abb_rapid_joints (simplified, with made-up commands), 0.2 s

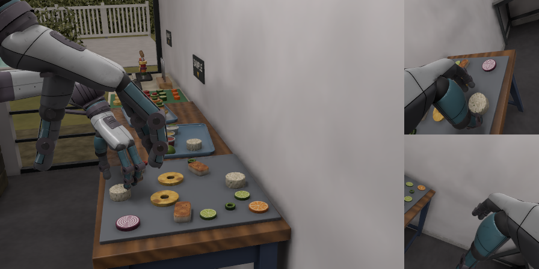R joints 115 73 -45 128 81 -98 49, 582 -329 312, 1 0 -100, 100 0 1, 119, tips 21 -14 152, 30 130 154, 6 130 155. L joints 108 66 -75 142 66 -66 39, 530 129 67, 0 0 -100, -77 64 0, 66, tips 21 -14 153, 34 -101 154, 9 -101 154. Torso joints 368. Camera 679 -805 496, 7 94 -33, 100 -9 -3
T_ROB_R: MoveAbsJ [114.7,72.5,-45.0,127.7,81.2,-98.4,49.5], v10, fine, tool0;
T_ROB_R: g_MoveTo 119.0;
T_ROB_R: Set_thumb [21.3,-13.6,151.9];
T_ROB_R: Set_index [29.9,129.6,153.6];
T_ROB_R: Set_middle [5.8,130.3,154.5];
T_ROB_L: MoveAbsJ [108.4,66.1,-75.4,141.8,66.3,-65.6,38.8], v10, fine, tool0;
T_ROB_L: g_MoveTo 66.3;
T_ROB_L: Set_thumb [21.2,-14.5,153.0];
T_ROB_L: Set_index [33.9,-101.4,154.3];
T_ROB_L: Set_middle [9.4,-101.0,154.3];
Set_torso [367.9];

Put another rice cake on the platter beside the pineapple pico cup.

T_ROB_R: Set_thumb [21.2,-13.5,151.9];
T_ROB_R: Set_index [30.0,129.5,153.6];
T_ROB_L: MoveAbsJ [107.6,65.7,-75.7,141.5,65.1,-65.3,39.0], v20, fine, tool0;
T_ROB_L: Set_thumb [21.4,-14.2,153.0];
T_ROB_L: Set_index [33.9,-101.5,154.3];
T_ROB_L: Set_middle [9.4,-101.1,154.2];
